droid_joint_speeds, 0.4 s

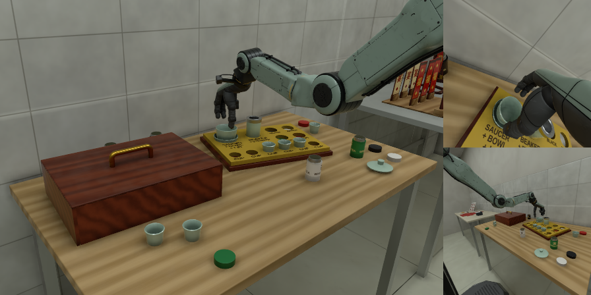R joints 10 39 61 -8 -62 14, 823 -141 109, 3 1 -100, 92 -39 2, 81, tips 19 6 149, 31 106 150, 8 106 150, -14 48 79. Torso joints 697. Base. Camera -96 771 555, 66 -64 -40, -69 -72 3

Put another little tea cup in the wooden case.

[-0.29, -0.35, 0.74, -0.17, -0.45, 0.25, 0.45, 0.000, 0.015, 0.000, 0.000, -0.019, 0.000, 0.000, -0.016, 0.000, 0.000, 0.000, 0.000, 0.000, 0.000, 0.000, 0.000]
